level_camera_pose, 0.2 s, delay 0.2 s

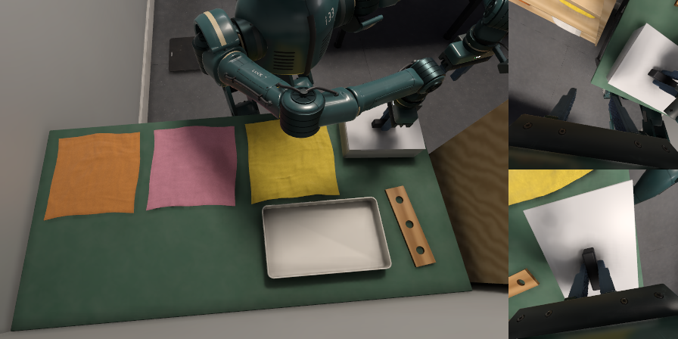R 373 722 407, 1 100 0, 0 0 100, 18. L 517 644 502, 0 100 -1, -96 0 -27, 60. Base. Camera 798, -1 94 34, 100 1 0
R593681352501600500500500600018 L629661376500600499404500473060 B500500500

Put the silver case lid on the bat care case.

R593681351501600500498500600010 L629661375
